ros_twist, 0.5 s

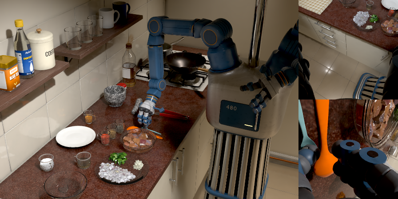R 146 -496 60, 70 -7 -71, 70 -7 71, 17, tips 0 -50 116, 15 -10 107, -15 -10 107. L 389 66 446, 40 -75 -53, -87 -49 4, 115, tips 0 72 116, 15 -71 117, -15 -71 117. Camera 1872 283 1191, -81 -35 -47, -40 92 1

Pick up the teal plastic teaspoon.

right_twist: {linear: {x: 0.000, y: 0.004, z: -0.008}, angular: {x: 0.00, y: 0.00, z: 0.00}}
right_gripper: {position: 0.020}
right_thumb: {thumb_x: 0.000, thumb_y: -0.007, thumb_z: -0.002}
right_index: {index_x: 0.000, index_y: 0.000, index_z: 0.000}
right_middle: {middle_x: 0.000, middle_y: 0.000, middle_z: 0.000}
left_twist: {linear: {x: 0.000, y: 0.000, z: 0.000}, angular: {x: 0.00, y: 0.00, z: 0.00}}
left_gripper: {position: 0.115}
left_thumb: {thumb_x: 0.000, thumb_y: 0.000, thumb_z: 0.000}
left_index: {index_x: 0.000, index_y: 0.000, index_z: 0.000}
left_middle: {middle_x: 0.000, middle_y: 0.000, middle_z: 0.000}
